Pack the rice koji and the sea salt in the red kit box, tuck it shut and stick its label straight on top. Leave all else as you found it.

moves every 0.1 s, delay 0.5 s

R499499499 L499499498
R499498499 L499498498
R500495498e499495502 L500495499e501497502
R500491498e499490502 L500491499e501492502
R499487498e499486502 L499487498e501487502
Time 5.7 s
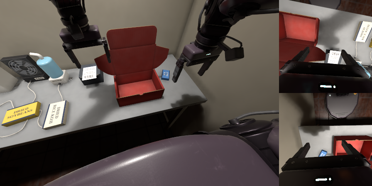C554 R547571320500600500405500470110e597492261 L452565334500600500405500470110e424492262

R499483498e499482503 L499483498e500484501
R499478499e499479502 L499479498e501481502
R500475499e498478501 L499476499e503479501
R500474498e497477500 L500474499e504479500
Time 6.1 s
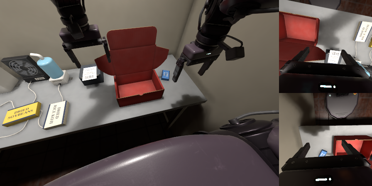C554 R547570320500600500405500470110e597493261 L452565334500600500405500470110e425493261

R499475498e497478501 L500475498e503479501
R499478499e498479502 L499479498e501481502
R499480499e498479502 L499480499e501481502
R500480499e499479502 L499480499e501481502
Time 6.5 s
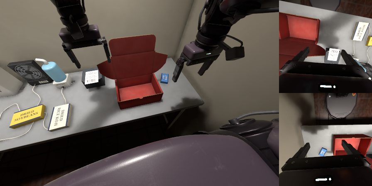C554 R547570320500600500405499470110e597493261 L452564334500600500405500470110e424493261

R500480499e499480503 L499480499e501481502
R499479498e499480502 L499480498e501481501
R499480498e499480502 L499480498e501481501
R500481498e499480503 L499481498e500482502
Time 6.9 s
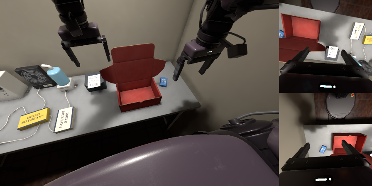C554 R547569320500600500405499470110e596493260 L452563334500600500405500470110e425493261

R499480499e498479502 L499480498e501481502
R499479499e498479502 L500480499e501481502
R499478498e499479502 L500479499e502481502
R499480498e499480503 L499480498e501481502
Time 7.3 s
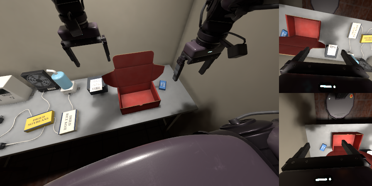C554 R547569320500600500405499470110e596493260 L452563334500600500405500470110e425493261

R500480499e499479502 L499479498e501481501
R500480499e499479502 L499480498e501481502
R499479498e499479502 L499480498e501481502
R499479498e499479503 L499480499e501481502
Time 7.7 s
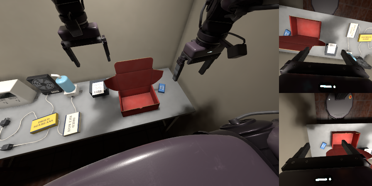C554 R547569320500600500405500470110e596493260 L452563334500600500405500470110e425493261

R499478498e498479502 L499479499e502480502
R499479499e498479502 L500480498e501481502
R499480499e499479503 L500480498e501481502
R500479498e499479503 L499479498e501480502
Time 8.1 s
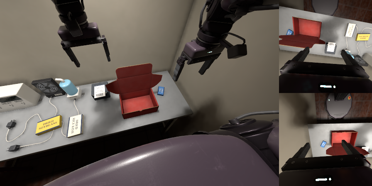C554 R547569320500600500405499470110e596493260 L452563334500600500405500470110e425493261

R500479498e499479502 L499478498e501480501
R499479498e498479502 L499479498e501481501
R499481498e499480503 L499481498e501482502
R499484498e500481504 L499485498e499483503
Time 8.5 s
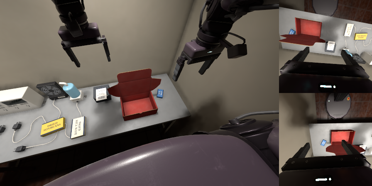C554 R547569320500600500405500470110e596493260 L452563334500600500405500470110e425493261

R499489498e500484505 L499489498e498486503
R499493499e499491504 L499493498e500493502
Re498497502 Le501499502
hold
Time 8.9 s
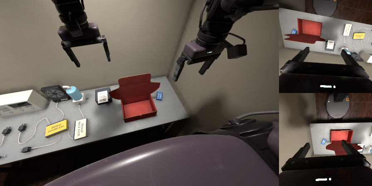C554 R547569320500600500405500470110e597493260 L452563334500600500405500470110e425493261

hold
L497512497504499497500
L494526496509498494500
L490536493511498492500
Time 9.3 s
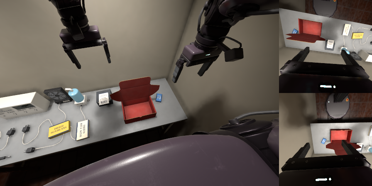C554 R547571320500600499405500470110e597492261 L452565334500600500405500469110e424492261

L488542489511497490500
L486545486511497490500
L485544484510498491500
L484542482509499492500
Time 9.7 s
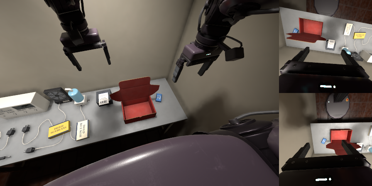C554 R547571320499600500405499470110e596492260 L451569334503600504405504469110e419494261

L483541480508499494500e461543475
L480540478507499496500
L477540477507500498500
L476539476506500499500
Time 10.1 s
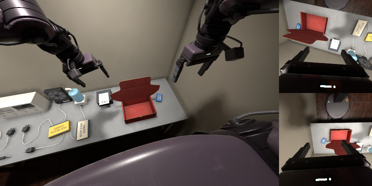C554 R547571320500600499405500470110e598492261 L446588329516597521408522467110e395507255

L475538475504500501500e483535467
L474537476503500503500e487536468
L473538476503500505500e492530470
L473538476502500507500e495524472
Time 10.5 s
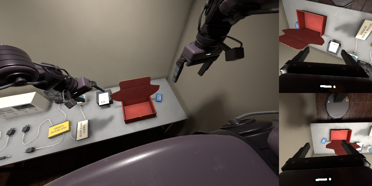C554 R547571320500600499405499470110e597492261 L438607321524592532411534469110e378525243

L472538476501500508500e498519473
L471539477501500509500e499516478
L471539478500500510500e500513483
L472539480499500511500e501513490
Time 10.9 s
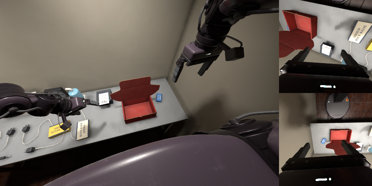C554 R547570320500600500405500470110e597492261 L426624311522590538410534472110e370540228

L472540482499500512500
R501500499 L475537487499499512500
L480532491500499510500
L487524495500500507500
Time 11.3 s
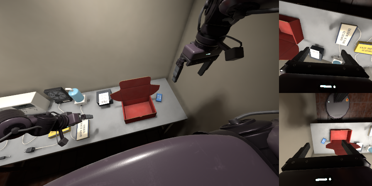C554 R547570321500600500405500470110e597492261 L414642301510591540407523472110e369549215

L492517498501500505500e500507507
L497508499e501506503
L500501499
hold
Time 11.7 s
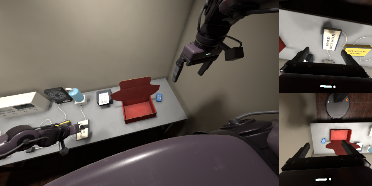C554 R547570321500600500405500470110e597492261 L402659294494592539404505472110e369554213

L501499500
L501501501
L500507504
L499515507
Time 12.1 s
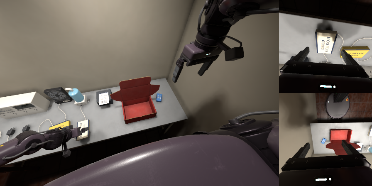C554 R547571320500600500405500470110e597492261 L398666293489591539404500472110e369557215

L498522511
L498525512
L498522510
L499518508500500500487
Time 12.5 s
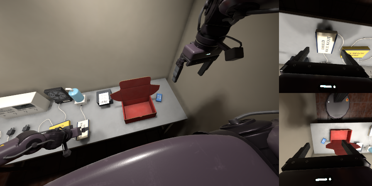C554 R547571321500600500405500470110e597492261 L398667294489591539404500472110e369557216

L499513505
L499510503
L500505502
L501501500
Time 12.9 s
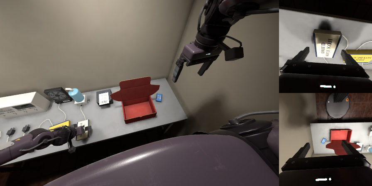C554 R547571321500600500405500470110e597492261 L397677299489591539404500472110e370561225

hold
L500499499500500500486
hold
hold
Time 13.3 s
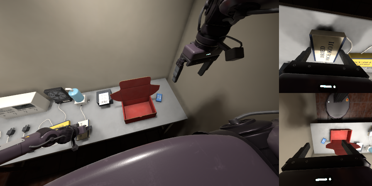C554 R547571320500600500405500470110e597492261 L397683301489591539404500472097e371564230

L500499499500500500497
hold
hold
hold
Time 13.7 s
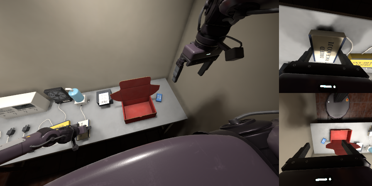C554 R547571320500600500405500470110e597492261 L397683301489591539404500472085e371565231

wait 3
L501498499
hold
L501498499
hold
hold
L506488501502500501500
L513478503504500502500e498493496
L524473505507499502500e499494499
L533473507510499503500
L540475508511499503500
L544477508512499503500
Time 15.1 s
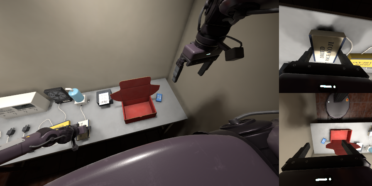C554 R547571320500600500405500470110e597492261 L397683301489591539404500472084e371565230

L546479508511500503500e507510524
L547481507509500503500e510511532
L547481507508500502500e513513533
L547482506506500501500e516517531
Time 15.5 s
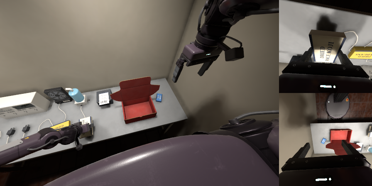C554 R547571320500600500405500470110e598492261 L406672304485586548404500471084e370563229

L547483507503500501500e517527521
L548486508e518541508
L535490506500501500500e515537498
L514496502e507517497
